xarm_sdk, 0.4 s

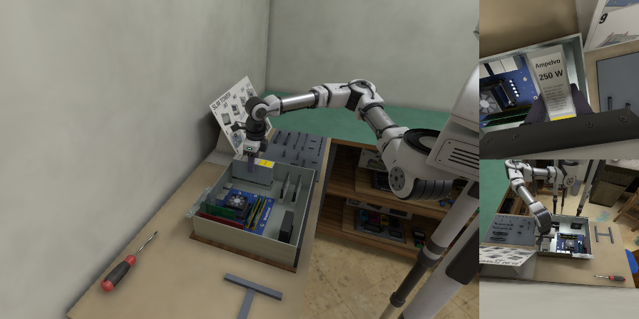R 712 73 77, 2 2 -100, 37 -93 -1, 41. Base. Camera 228 666 623, 56 -61 -56, -73 -68 0
arm.set_servo_cartesian([711.5, 72.5, 77.0, -179.4, -1.3, 21.9])
arm.set_gripper_position(316)
base.move(0.0, 0.0, 0.0)

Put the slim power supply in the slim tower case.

arm.set_servo_cartesian([708.2, 70.4, 72.0, -179.5, -2.4, 21.9])
arm.set_gripper_position(238)
base.move(0.0, -0.1, 0.0)
